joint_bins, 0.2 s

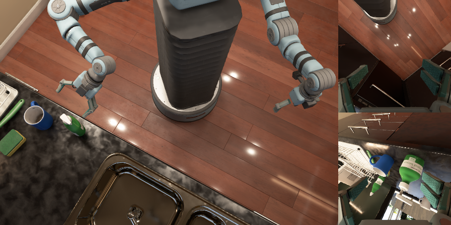R joints -12 85 118 34 -98 72, 311 -586 141, 12 -73 -67, 73 53 -44, 120. L joints 68 0 46 0 -114 0, 552 212 125, 0 0 -100, 0 100 0, 120. Torso joints 401. Camera 778 -322 1141, -31 8 -95, 28 96 -1

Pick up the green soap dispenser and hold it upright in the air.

128 92 141 75 122 153 255 128 128 128 128 128 128 255 128
